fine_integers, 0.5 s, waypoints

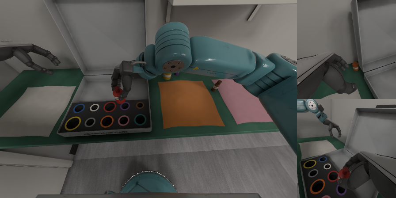R 454 102 112, -26 42 -87, 85 53 0, 29, tips 15 23 124, 21 67 125, 4 68 125. L 583 393 123, 8 -49 -87, -99 -17 0, 53, tips 15 -13 124, 21 -81 125, 4 -81 126. Base. Camera 235 0 373, 59 0 -81, 0 -100 0
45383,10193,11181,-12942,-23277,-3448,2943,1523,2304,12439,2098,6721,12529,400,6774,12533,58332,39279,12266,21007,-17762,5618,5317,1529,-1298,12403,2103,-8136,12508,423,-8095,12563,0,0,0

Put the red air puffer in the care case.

44255,15038,9743,-12407,-23506,-3328,1510,1608,3285,12249,2122,6151,12392,419,6362,12414,58298,39256,12239,20976,-17740,5692,5354,1542,-1179,12445,2107,-8226,12557,425,-8087,12567,2,8,-1
